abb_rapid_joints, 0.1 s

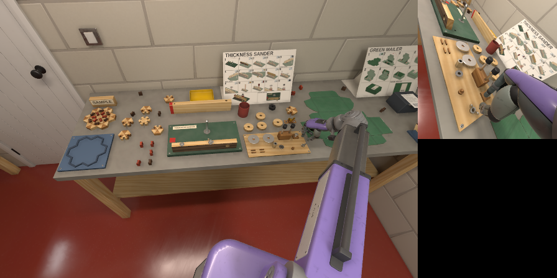R joints 15 83 188 37 -75 -81, 736 -62 77, 0 1 -100, 51 86 1, 1, tips 15 33 122, 16 62 122, 6 36 87, -9 31 79, -19 33 70. Torso joints 697. Base. Camera 27 195 829, 57 20 -80, 33 -94 0
MoveAbsJ [14.6,83.2,188.1,37.3,-75.1,-81.3], vmax, fine, tool0;
g_MoveTo 1.2;
Set_thumb [14.6,33.0,121.6];
Set_index [16.0,62.2,122.2];
Set_middle [5.9,36.1,86.5];
Set_ring [-8.6,31.2,78.5];
Set_little [-18.5,32.5,70.4];
Set_torso [697.2];
Set_base [0.0,0.0,0.0];

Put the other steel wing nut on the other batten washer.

MoveAbsJ [15.8,81.3,202.1,37.4,-74.0,-83.5], vmax, fine, tool0;
g_MoveTo 0.8;
Set_thumb [14.8,33.6,121.8];
Set_index [16.2,62.0,122.6];
Set_middle [5.7,36.5,86.4];
Set_ring [-8.6,31.3,77.7];
Set_little [-18.3,32.0,71.2];
Set_base [-0.1,0.1,0.0];
